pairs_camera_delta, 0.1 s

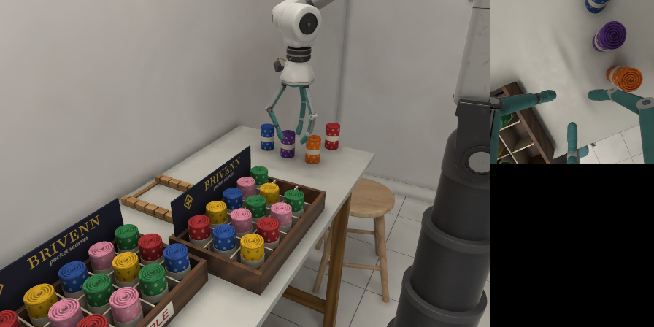R 132 -75 1032, 1 88 48, 100 -4 5, 54, tips 0 -33 199, 29 17 199, -28 17 199. Base. Camera 531, -2 -89 -46

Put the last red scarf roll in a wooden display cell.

position x=+44 y=-26 z=+49 rotation rx=-0.2 ry=+9.9 rz=+4.7 grip=-1 thumb thumb_x=+0 thumb_y=+0 thumb_z=+0 index index_x=+0 index_y=+0 index_z=+0 middle middle_x=-1 middle_y=+0 middle_z=+0 | base forward=+0 left=+0 turn_left=+0.0
